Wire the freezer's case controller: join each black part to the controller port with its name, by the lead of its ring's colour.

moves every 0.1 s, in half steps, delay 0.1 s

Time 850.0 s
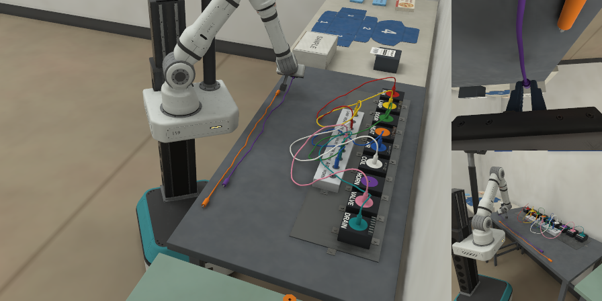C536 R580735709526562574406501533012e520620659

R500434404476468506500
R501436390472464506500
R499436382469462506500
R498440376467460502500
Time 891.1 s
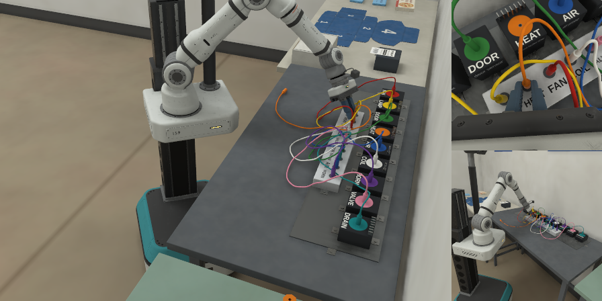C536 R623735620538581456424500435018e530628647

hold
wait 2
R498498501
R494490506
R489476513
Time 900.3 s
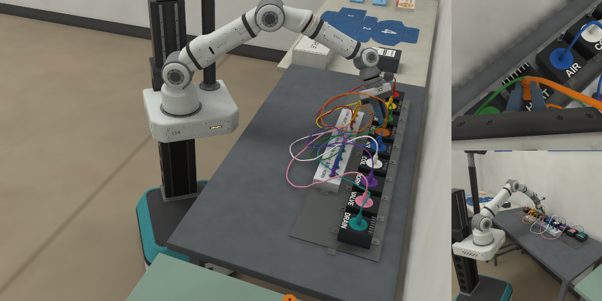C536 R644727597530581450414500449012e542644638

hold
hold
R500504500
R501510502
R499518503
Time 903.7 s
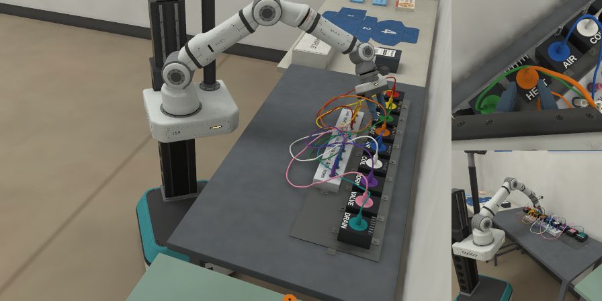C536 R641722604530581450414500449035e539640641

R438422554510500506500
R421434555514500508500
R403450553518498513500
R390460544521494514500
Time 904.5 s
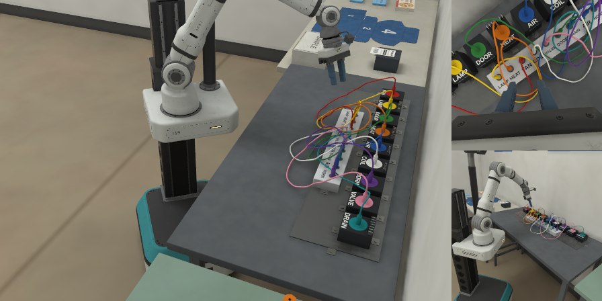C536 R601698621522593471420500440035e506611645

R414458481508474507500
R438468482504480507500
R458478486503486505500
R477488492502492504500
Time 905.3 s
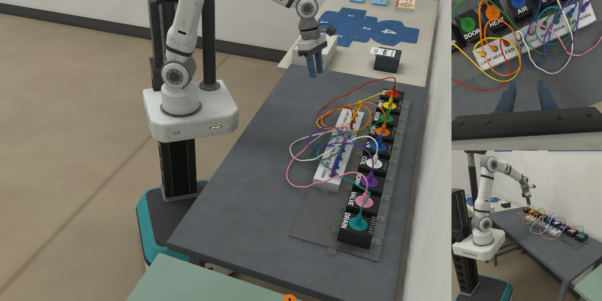C536 R583689616522596480433500425035e484603644

hold
hold
hold
hold
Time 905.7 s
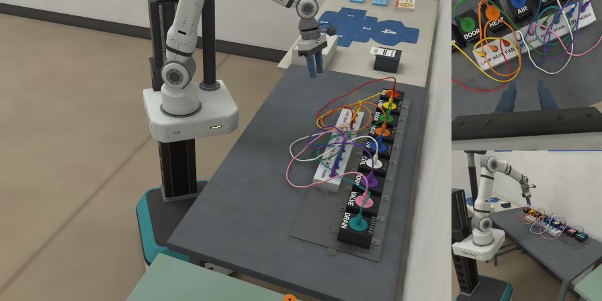C536 R583689616522596480433500426035e484603644

hold
hold
hold
hold
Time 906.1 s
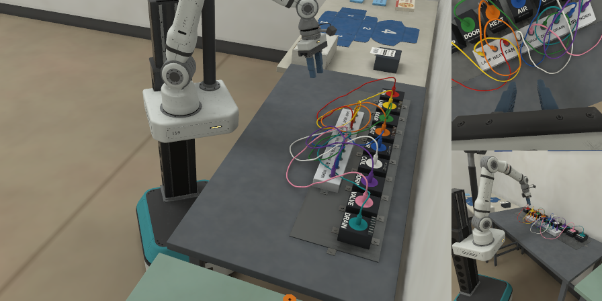C536 R583689616522596480433500426035e484603644

done
